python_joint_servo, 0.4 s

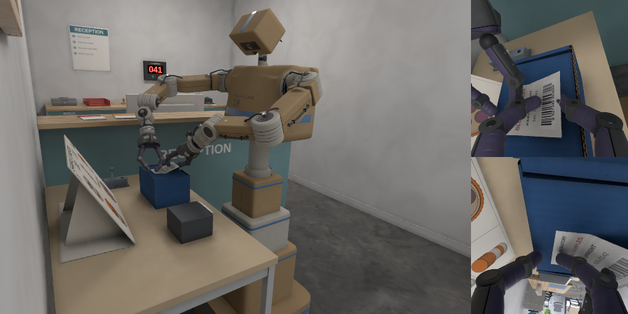R joints 87 21 -108 71 -37 19 -33, 498 -60 131, 10 60 -79, -99 2 -12, 15, tips 0 -17 146, 0 15 146. L joints 64 21 -85 97 -35 -20 135, 414 -53 136, 27 -71 -65, -93 -2 -36, 16, tips 0 15 145, 0 -18 146. Torso joints 555. Base. Camera 872 1028 494, -56 -79 -26, -82 57 4
right.servo_j([1.515, 0.358, -1.876, 1.242, -0.638, 0.330, -0.576])
right.gripper.move(0.015)
right.move_thumb(0.000, -0.017, 0.146)
right.move_index(0.000, 0.015, 0.146)
left.servo_j([1.118, 0.370, -1.476, 1.700, -0.612, -0.346, 2.353])
left.gripper.move(0.016)
left.move_thumb(0.000, 0.015, 0.145)
left.move_index(0.000, -0.018, 0.146)
torso.move(0.555)
base.move(0.000, 0.000, 0.000)

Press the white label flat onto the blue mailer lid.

right.servo_j([1.500, 0.354, -1.884, 1.240, -0.632, 0.308, -0.581])
right.gripper.move(0.026)
right.move_thumb(0.000, -0.016, 0.146)
right.move_index(0.000, 0.025, 0.151)
left.servo_j([1.117, 0.373, -1.475, 1.709, -0.614, -0.343, 2.355])
left.gripper.move(0.025)
left.move_thumb(0.000, 0.024, 0.146)
